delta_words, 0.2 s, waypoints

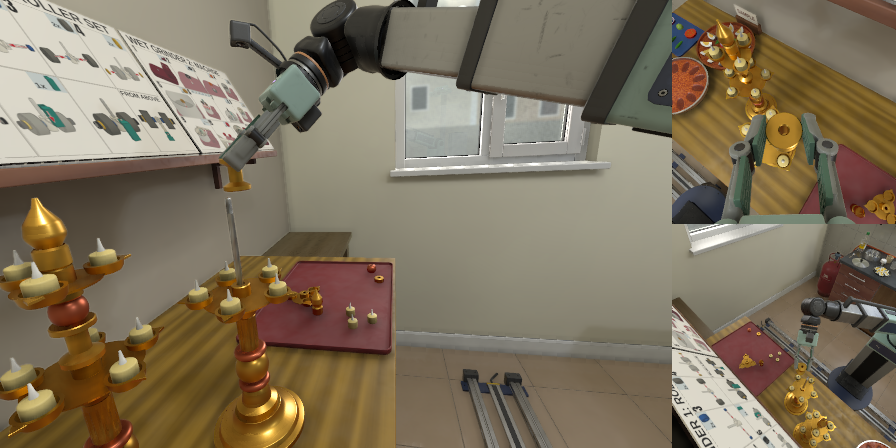R -135 6 411, -66 68 -32, -43 0 90, 35. Camera 403, -1 25 97, 100 6 0

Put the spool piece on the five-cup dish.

R left 1 up 8 near 32 cw 1 tipleft 1 close 9
